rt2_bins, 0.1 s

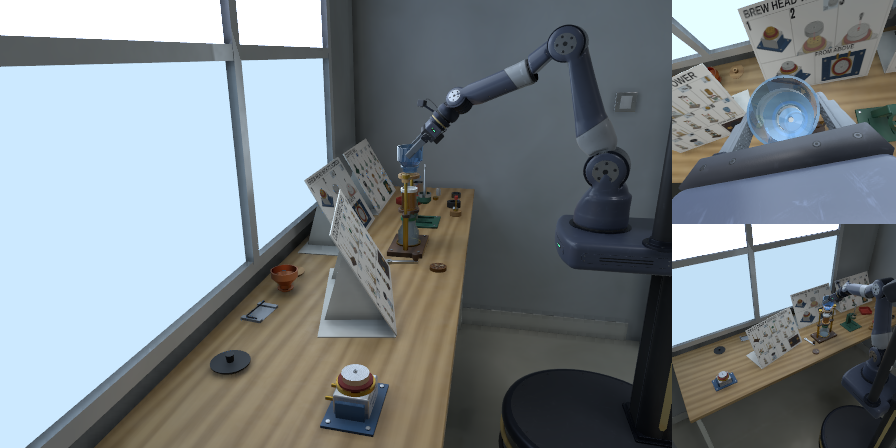R 636 -88 1123, 69 9 -72, 13 -99 1, 85. Base. Camera 384 1560 1420, 29 -91 -31, -96 -29 -4

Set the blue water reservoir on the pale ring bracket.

0 128 128 125 128 128 128 80 128 128 128
